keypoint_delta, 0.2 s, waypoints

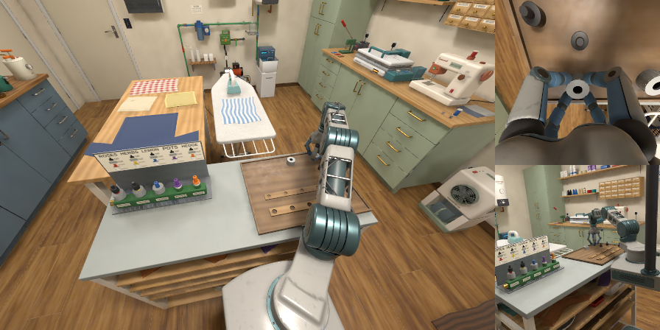R 367 667 725, 0 100 0, -83 0 55, 35, tips 0 -27 157, 27 0 157, 0 27 157, -27 0 157. Base. Head -13 46. Camera 704, 0 72 70, 100 0 0

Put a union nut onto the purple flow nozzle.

R500483500487500508511500492t500515493i477500489m500477489r521500490 B500500500
